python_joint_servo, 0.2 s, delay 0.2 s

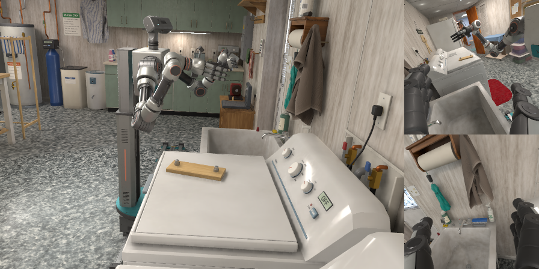R joints 3 49 56 116 -91 75 -94, 462 -511 488, 95 29 -14, 26 -94 -21, 126, tips 0 -75 145, 23 74 147, 0 74 147, -23 74 147. L joints 46 22 -7 109 119 -90 39, 517 96 436, -26 -96 -11, -90 28 -34, 126, tips 0 76 145, 23 -74 147, 0 -74 147, -23 -74 147. Torso joints 728. Base. Camera 422 -2107 678, -2 95 -31, 100 3 5
right.servo_j([0.058, 0.863, 0.978, 2.025, -1.589, 1.306, -1.649])
right.gripper.move(0.126)
right.move_thumb(0.000, -0.075, 0.145)
right.move_index(0.023, 0.074, 0.147)
right.move_middle(0.000, 0.074, 0.147)
right.move_ring(-0.023, 0.074, 0.147)
left.servo_j([0.803, 0.381, -0.120, 1.902, 2.078, -1.564, 0.685])
left.gripper.move(0.126)
left.move_thumb(0.000, 0.076, 0.145)
left.move_index(0.023, -0.074, 0.147)
left.move_middle(0.000, -0.074, 0.147)
left.move_ring(-0.023, -0.074, 0.147)
torso.move(0.728)
base.move(0.000, 0.000, 0.000)

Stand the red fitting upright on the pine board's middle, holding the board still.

right.servo_j([0.058, 0.863, 0.978, 2.026, -1.589, 1.306, -1.648])
left.servo_j([0.776, 0.401, -0.127, 1.931, 2.036, -1.535, 0.714])
left.gripper.move(0.113)
left.move_thumb(0.000, 0.064, 0.145)
left.move_index(0.023, -0.062, 0.147)
left.move_middle(0.000, -0.062, 0.147)
left.move_ring(-0.023, -0.062, 0.147)
